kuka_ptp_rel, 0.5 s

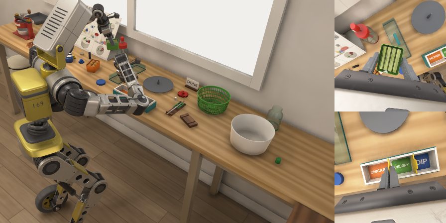R joints 69 7 -68 95 -130 99 59, 471 48 96, 35 11 -93, 29 -96 0, 2. L joints 80 57 -49 99 -108 104 9, 507 332 245, 40 3 -91, -37 -91 -19, 59. Torso joints 346. Base. Camera -325 -1254 1081, 51 62 -60, 81 -59 8

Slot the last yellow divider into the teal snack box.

R: PTP_REL {A1 -0.52, A2 -0.11, A3 -0.71, A4 0.05, A5 -0.50, A6 -0.66, A7 -0.13}
R: GRIP(0.3)
L: GRIP(55.7)
